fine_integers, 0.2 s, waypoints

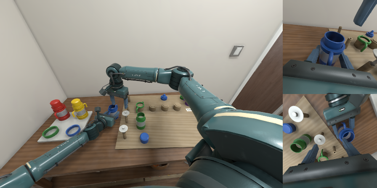R 533 -191 967, 1 1 -100, 84 55 1, 77. L 596 -159 866, 63 -72 -30, -76 -65 -1, 57. Base. Head -35 34. Camera 102 -51 1334, 68 -47 -56, -57 -82 0
53271,-19119,96680,14932,27580,165,7687,59567,-15911,86613,20034,-9243,14749,5696,0,0,0,-6069,5917

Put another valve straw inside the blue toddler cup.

50309,-20613,95943,14982,27661,96,7687,59543,-15944,86607,20070,-9323,14798,4745,-40,-23,-2,-5909,5957
